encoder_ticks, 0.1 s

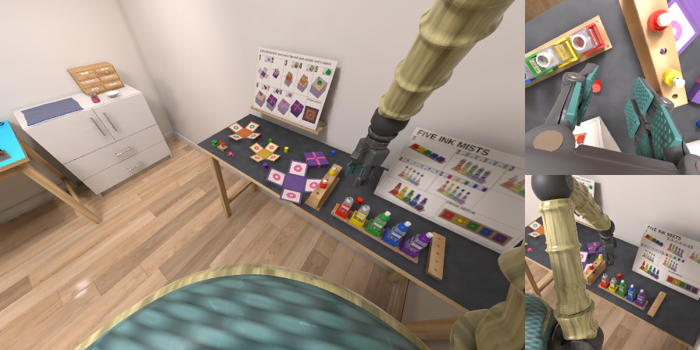R joints 152 -10 -8 120 22 -35 46, 629 -232 151, 0 0 -100, 92 38 0, 46. Torso joints 594. Camera 128 16 623, 67 14 -73, 21 -98 0
3778,1931,1957,3417,2303,1655,2575,46,594

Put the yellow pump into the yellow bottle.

3746,1953,2009,3354,2227,1651,2461,46,594
